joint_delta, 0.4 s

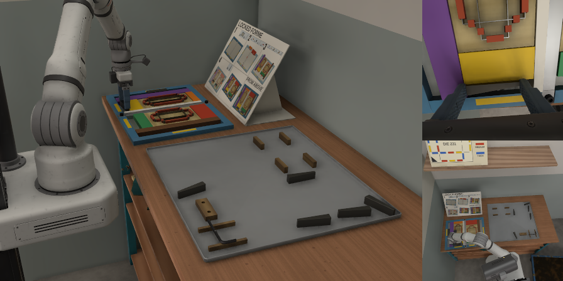R joints -61 38 95 1 47 62, 335 498 34, -1 -1 -100, -3 -100 1, 79. Torso joints 447. Base. Camera -35 -1199 692, 35 83 -43, 92 -39 -1

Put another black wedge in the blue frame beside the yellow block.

R500501498501502498515
